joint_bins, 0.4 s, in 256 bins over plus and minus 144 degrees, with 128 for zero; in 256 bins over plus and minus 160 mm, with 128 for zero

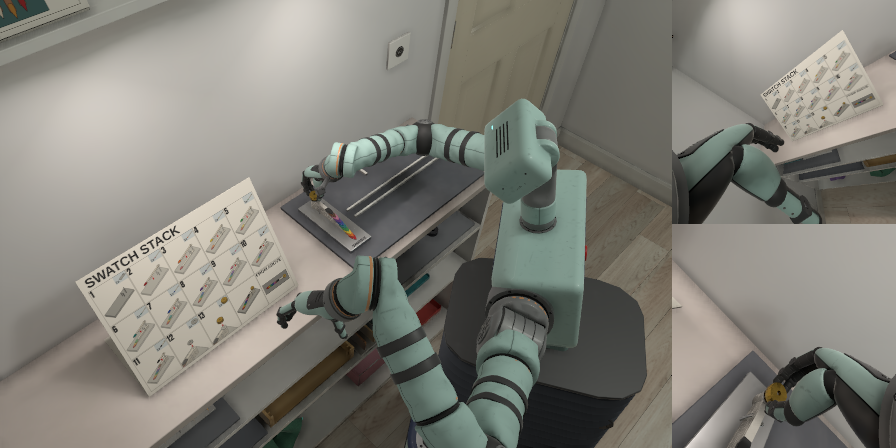R joints 72 44 -44 100 85 -134 131, 601 -178 74, 0 0 -100, 86 -51 0, 19, tips 12 23 105, 20 55 105, 5 54 105. L joints 26 107 29 114 137 -109 72, 420 357 329, 0 0 -100, -100 0 0, 81, tips 13 10 103, 18 -89 104, 3 -90 105. Torso joints 167. Base. Camera 235 859 1184, 19 -64 -75, -96 -29 0

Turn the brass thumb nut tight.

129 127 126 127 131 124 136 77 128 123 128 128 132 128 128 132 128 128 128 128 128 128 128 128 255 128 128 128 128 128 128 128 128 128 128 128 128 128
